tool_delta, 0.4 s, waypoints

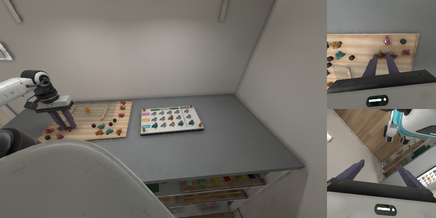R 321 102 -81, 0 100 0, -73 0 68, 128. L -478 460 427, -1 100 -1, -97 -1 -23, 32. Base. Head 43 39. Camera 485, 0 63 78, 100 0 0

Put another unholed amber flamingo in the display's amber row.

R500501500 L500500500500500501468 B500500500
